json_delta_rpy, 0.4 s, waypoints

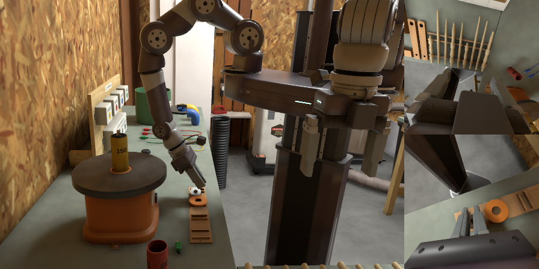R 187 -229 51, -32 45 -84, 81 58 0, 14. L 388 247 334, 1 0 -100, 71 -70 0, 94. Base. Camera 882 388 541, -71 -63 -32, -67 74 3

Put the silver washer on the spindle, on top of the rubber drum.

{"right": {"position": {"x": 0.9, "y": -0.7, "z": -17.2}, "rotation": {"roll": -0.1, "pitch": -0.1, "yaw": -0.1}}, "left": {"position": {"x": 0.1, "y": -0.1, "z": 0.0}}, "base": {"forward": -0.1, "left": 0.2, "turn_left": 0.0}}
